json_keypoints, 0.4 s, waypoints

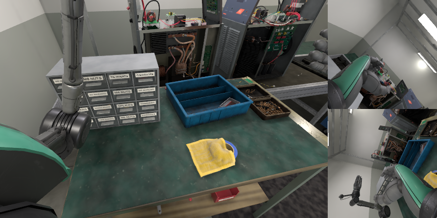R 405 -93 518, -15 97 21, 93 21 -30, 62, tips 15 8 124, 21 85 126, 4 85 125, -12 85 122, -27 92 108. L 502 372 625, 99 -15 2, -15 -98 -12, 62, tips 15 -8 124, 21 -85 126, 4 -85 125, -12 -85 122, -27 -92 108. Camera 78 38 581, 68 34 -65, 45 -89 0
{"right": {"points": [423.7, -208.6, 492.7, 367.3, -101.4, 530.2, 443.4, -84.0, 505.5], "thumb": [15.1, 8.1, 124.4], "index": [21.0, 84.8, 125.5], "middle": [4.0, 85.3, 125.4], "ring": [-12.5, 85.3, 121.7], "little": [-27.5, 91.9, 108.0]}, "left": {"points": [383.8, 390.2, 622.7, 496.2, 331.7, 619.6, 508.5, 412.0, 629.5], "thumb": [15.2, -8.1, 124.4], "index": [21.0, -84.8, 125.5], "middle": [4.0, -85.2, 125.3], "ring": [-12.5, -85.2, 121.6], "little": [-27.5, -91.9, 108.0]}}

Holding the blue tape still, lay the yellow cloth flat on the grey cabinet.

{"right": {"points": [437.5, -202.6, 448.6, 406.8, -96.5, 502.6, 449.9, -83.0, 474.1], "thumb": [15.0, 24.4, 124.4], "index": [21.0, 71.8, 125.6], "middle": [4.0, 73.2, 125.4], "ring": [-12.5, 73.2, 121.8], "little": [-27.7, 71.3, 109.4]}, "left": {"points": [389.7, 382.1, 587.8, 495.9, 321.0, 571.0, 513.2, 376.0, 586.7], "thumb": [15.2, -15.5, 124.4], "index": [21.0, -76.6, 125.6], "middle": [4.1, -75.9, 125.4], "ring": [-12.5, -77.8, 121.6], "little": [-27.1, -79.6, 109.1]}}
